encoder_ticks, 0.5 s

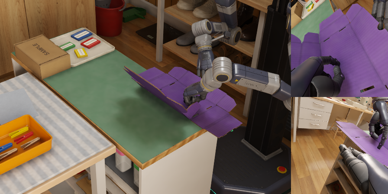R joints -14 -15 -4 129 33 -79 -20, 282 -1 812, -12 31 -94, 68 72 15, 30, tips 55 104 74, 27 144 97, 4 154 102, -18 143 99, -40 123 85. L joints 42 59 -66 86 76 -85 -40, 494 135 857, -3 10 -99, -26 96 11, 0, tips 33 -78 95, 29 -112 120, 6 -40 64, -10 -37 59, -22 -37 54. Torso joints 509. Base. Camera 1479 1179 1954, -47 -65 -59, -82 57 1
1891,1879,2003,3515,2427,1146,1818,30,55,104,74,27,144,97,4,154,102,-18,143,99,-40,123,85,2521,2724,1294,3030,2918,1084,1595,0,33,-78,95,29,-112,120,6,-40,64,-10,-37,59,-22,-37,54,509,0,0,2048

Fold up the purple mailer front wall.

1898,2039,2008,3540,2434,994,1916,30,56,104,75,27,144,97,4,154,102,-17,146,96,-40,123,85,2509,2730,1271,3022,2890,1076,1610,0,33,-78,94,26,-94,126,6,-40,64,-10,-37,59,-22,-36,55,508,0,0,2048
